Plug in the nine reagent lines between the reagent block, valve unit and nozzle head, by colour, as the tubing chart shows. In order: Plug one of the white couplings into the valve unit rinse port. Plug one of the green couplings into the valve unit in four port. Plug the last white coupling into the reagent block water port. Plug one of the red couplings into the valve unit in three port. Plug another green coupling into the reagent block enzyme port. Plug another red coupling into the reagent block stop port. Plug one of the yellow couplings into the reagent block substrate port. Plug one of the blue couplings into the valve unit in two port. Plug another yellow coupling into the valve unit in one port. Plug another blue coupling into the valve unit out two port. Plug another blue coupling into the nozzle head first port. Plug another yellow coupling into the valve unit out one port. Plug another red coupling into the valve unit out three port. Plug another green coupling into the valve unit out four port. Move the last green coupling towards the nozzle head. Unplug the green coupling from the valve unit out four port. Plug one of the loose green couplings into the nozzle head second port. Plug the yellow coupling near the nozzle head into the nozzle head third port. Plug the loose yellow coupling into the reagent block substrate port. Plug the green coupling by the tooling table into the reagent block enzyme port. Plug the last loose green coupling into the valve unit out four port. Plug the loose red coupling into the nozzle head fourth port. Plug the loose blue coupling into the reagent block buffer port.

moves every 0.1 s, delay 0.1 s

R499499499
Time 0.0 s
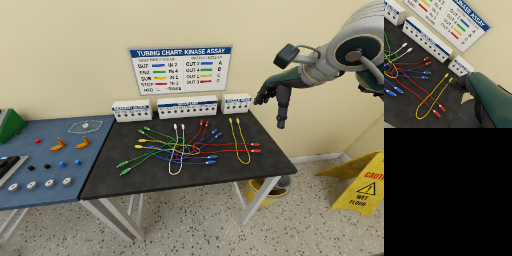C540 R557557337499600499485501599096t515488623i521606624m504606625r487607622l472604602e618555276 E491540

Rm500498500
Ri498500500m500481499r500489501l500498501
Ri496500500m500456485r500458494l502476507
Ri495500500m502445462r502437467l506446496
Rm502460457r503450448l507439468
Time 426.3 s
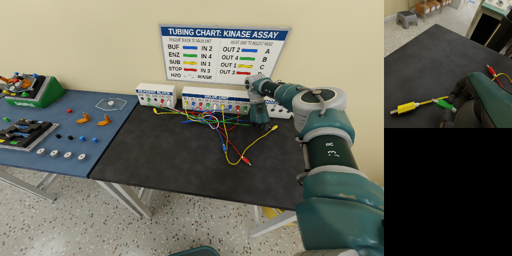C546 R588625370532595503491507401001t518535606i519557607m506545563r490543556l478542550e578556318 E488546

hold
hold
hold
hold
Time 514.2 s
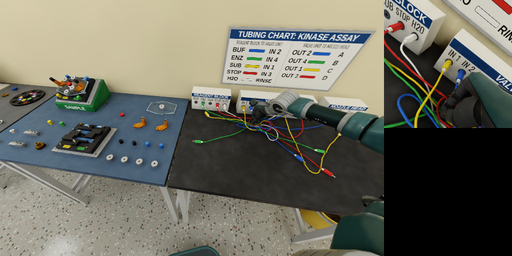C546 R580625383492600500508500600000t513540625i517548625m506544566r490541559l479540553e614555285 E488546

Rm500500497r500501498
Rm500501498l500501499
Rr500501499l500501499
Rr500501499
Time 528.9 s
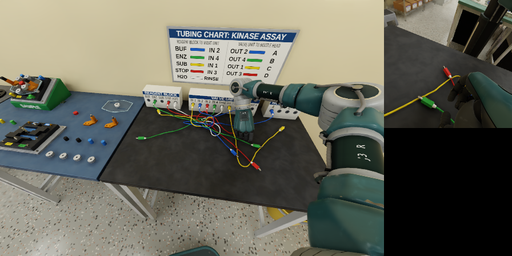C546 R564622353532595497473506404009t518529607i518565608m506543574r490541566l478539559e587550312 E488546

hold
hold
hold
R508504496501500500500
R517508494
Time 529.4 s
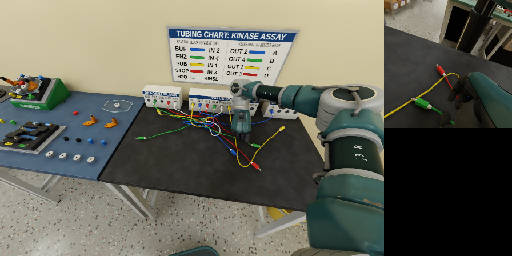C546 R563623352531595496470506405009t518529607i518565608m506543574r490541566l478539559e588551312 E488546

R523513492
R522516492
R514517494
R505516497
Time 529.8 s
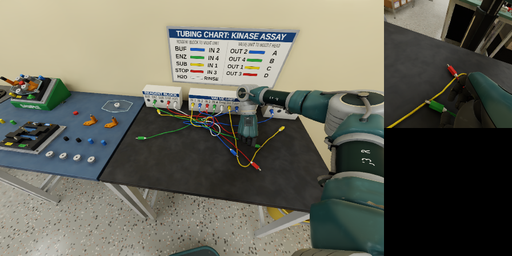C546 R572629350531595497470507405009t518529607i518565608m506543574r490541566l478539559e592554309 E488546

R499513499
R498509499
R499504499501500500500
R500502499i499500500
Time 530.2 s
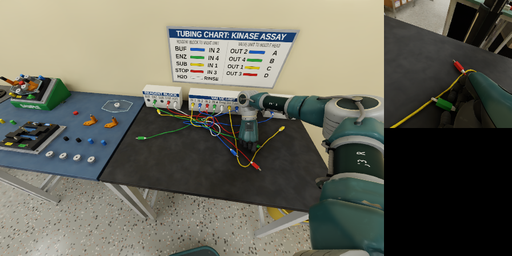C546 R573634350532595497470507405009t518529607i518564607m506543574r490541566l478539559e592555309 E488546

hold
Ri499501501
hold
Rt500503500i500499502
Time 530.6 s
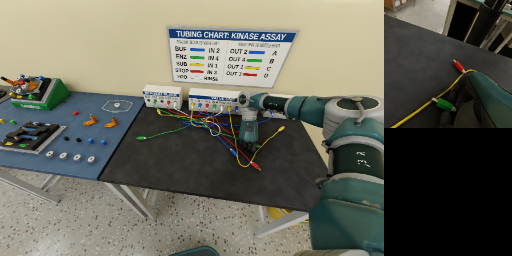C546 R573634350531595497470507405009t518529607i518564607m506543574r490541566l478539559e592555310 E488546

Rt500505500i500496501
hold
Rt500503500i500496501
R500502499t500501500i500496501
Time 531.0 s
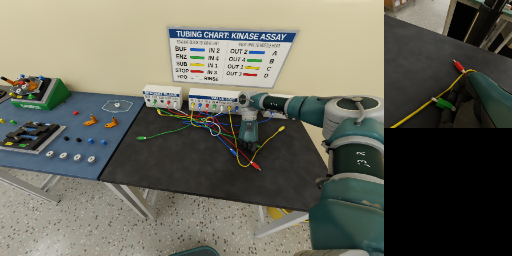C546 R573634350531595497470507405004t518534607i518561607m506543574r490541566l478539559e592555310 E488546

Rt501504497i501495498m500500499r500500499
Rt501512492i502488493m500500497r500500497l501500497
Rt502519488i503484490
Rm500500497r500500497
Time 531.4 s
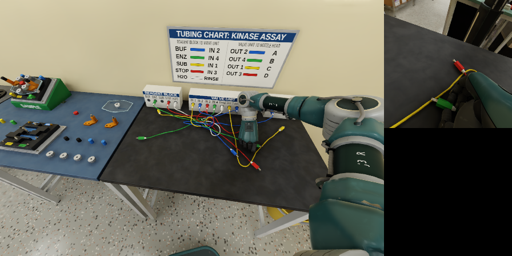C546 R573634350531595497470507405001t518535605i519558605m506543572r490541564l479539558e592555309 E488546

Rt502518490i503483491m500500497r500500497l501500498
Rm500500497l500500498
Rm500500497r500500497l500500498
Rm500500497l500500498
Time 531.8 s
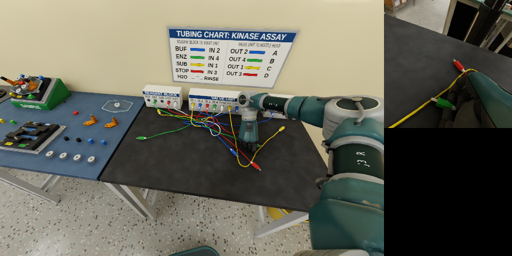C546 R573634350531595497470507405000t518536605i520558606m506543568r491540561l479539555e592555309 E488546

Rt502518489m500500497r499501497l500501498
hold
Rm500501498l500501498
Rr500501498
hold
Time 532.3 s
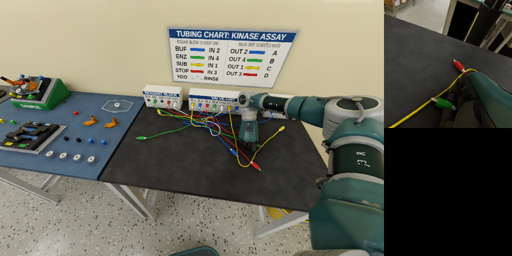C546 R573634350531595497470507405000t518536605i520558606m506544564r490542557l478541552e592555309 E488546

Rm500501499r500501499l500501499
R500500499
R500495499
R500488499
R499482499500503499500t502516491i502484490r500501499
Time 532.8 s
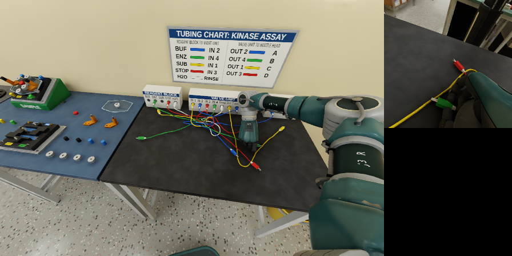C546 R573633350532595497470507405000t518537605i520558607m506545563r490542556l478542551e592554309 E488546

R497480500499507497500t502511494i501487493m500500499l500501499
R496482502498512495500t502507497i500491496m500500498r500501499
R496484504498515494500t502506497i498492496m500500499
R497487504497515494500
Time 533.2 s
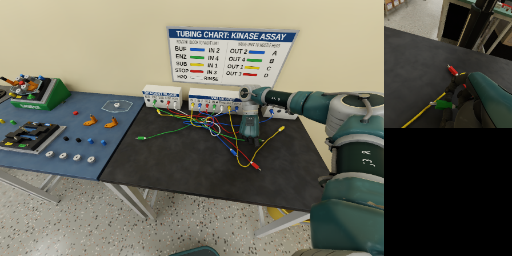C546 R572625350535593491459507409001t517535606i521558607m506545562r490543555l478542550e591553310 E488546

R497489502497513495500t503508496i501493496l501499501
R497494501498508497500
R499497499
hold
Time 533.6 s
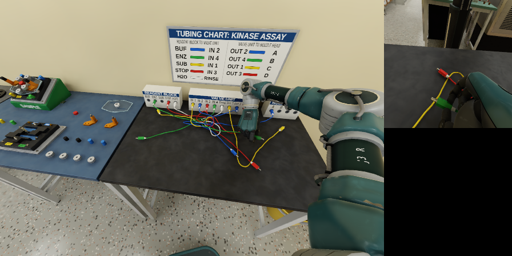C546 R571622351539591482446507416002t519535606i519558606m506545562r490543555l478542551e589553311 E488546

hold
hold
R501499498
R503499497
R504499495
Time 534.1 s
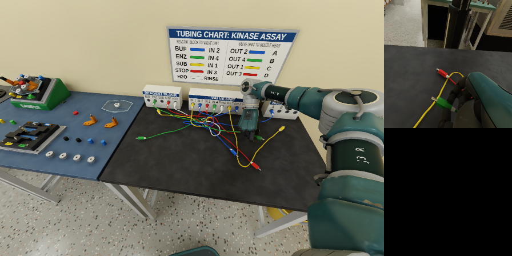C546 R572621351539591482446507416002t519535606i519558606m506545562r490543555l478542551e590552311 E488546

R504499495
R504498495
R504498496
R504498496
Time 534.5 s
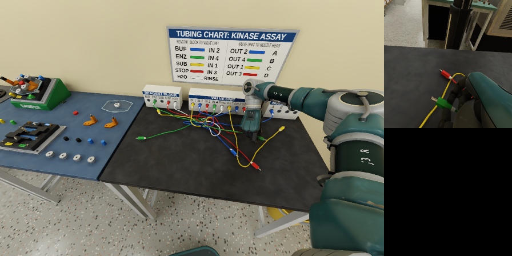C546 R574621350539591482446507416002t519535606i519558606m506545562r490543555l478542551e592552309 E488546

R504499495
R504499495
R504498495
R504498496e502496497
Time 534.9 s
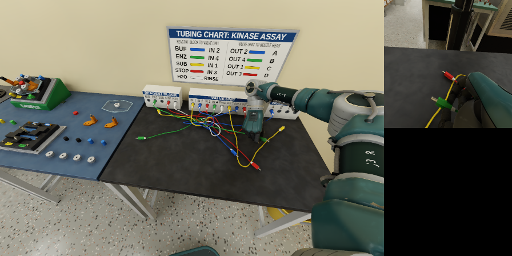C546 R576621348539591482446507416002t519535606i519558606m506545562r490543555l478542551e594552308 E488546

R504499496
R504499496
R504498495t500509496m500500501
R504498495
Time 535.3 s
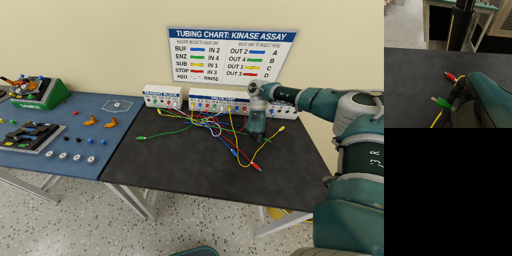C546 R578621347539591482446507416002t519535606i519558606m506545562r490543555l478542551e595551306 E488546

R504498495
R505499495
R505499495
R505499495
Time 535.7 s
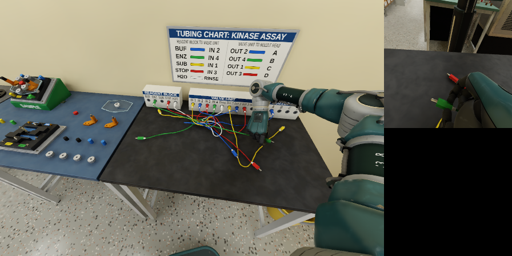C546 R580620346539591482446507416002t518535606i519558606m506545563r490543555l478542551e597550305 E488546

R504498496
R504498495t502510495i501491496r500500501
R504498495t502513493i502489494
R505499495t503515492i503488493
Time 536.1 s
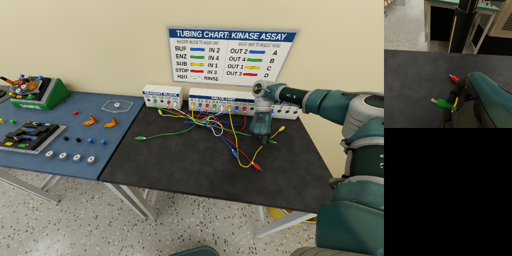C546 R582620344539591482446507416001t517535606i519558606m506545563r490543556l478542551e599550303 E488546

R499499499t503517490i503486491
R497500500t504518489i504484490
hold
Rt504519489i504483490
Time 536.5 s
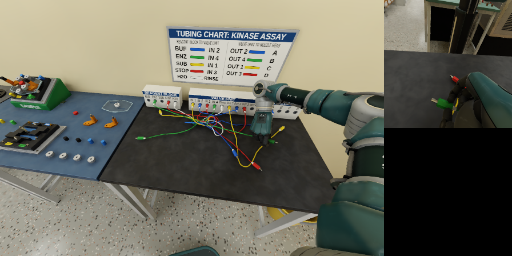C546 R582620344539590482446507416001t517536605i519557606m506545563r490543556l478542551e598550304 E488546

hold
hold
hold
hold
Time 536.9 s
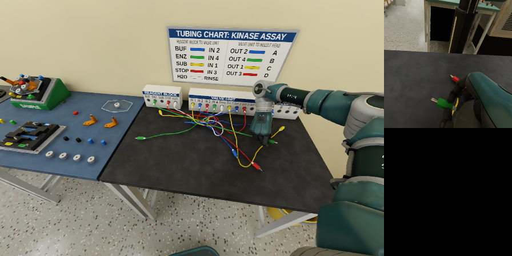C546 R582620344539590482446507416000t518536605i519557606m506545563r490543556l478542551e598550304 E488546

R501499498i504482489
R503499497
R504499496
R504498495
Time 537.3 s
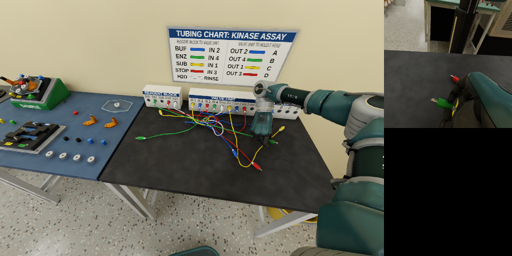C546 R583620344539590482446507416000t517536605i519557606m506545563r490543556l478542551e599550303 E488546

R505498495
R505499495
R505499495500501500500
R505499494
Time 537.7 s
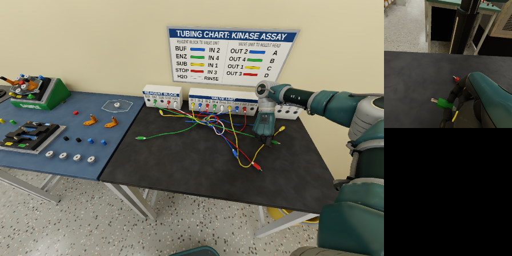C546 R585619343539590482446507416000t517536605i519557607m506545563r490543556l478542551e601550301 E488546

R506498494
R506498495
R506499495
R499499499
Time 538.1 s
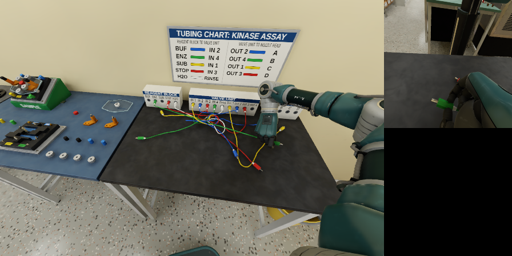C546 R587619341539590482445507417000t517536605i519557607m506545563r490543556l478542551e602550300 E488546

R498500500
R499500499
hold
hold
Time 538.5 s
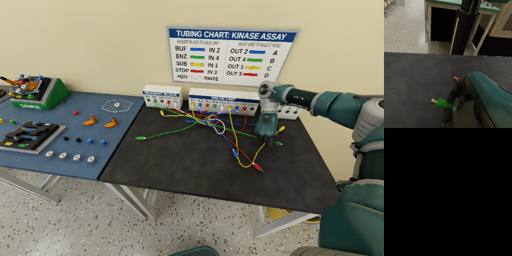C546 R586619342539590482445507417000t517536605i519557607m506545563r490543556l478542551e602550300 E488546

hold
hold
R494503503501499503500
R486507509501498506500
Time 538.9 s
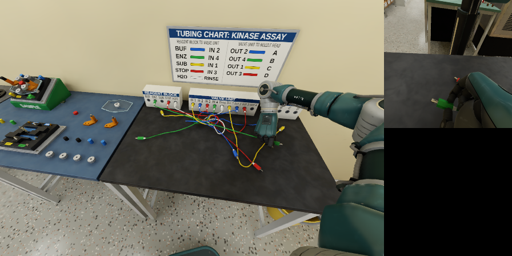C546 R586619342538591482445507417000t517536605i519557607m506545563r490543556l478542551e601550301 E488546

R481509512500498507500
R479509513500498508500
R478509514501498508500t504516492i503485491r499500499
R480510513501498508500t503511495i502489494m500500499r499501498l500501499
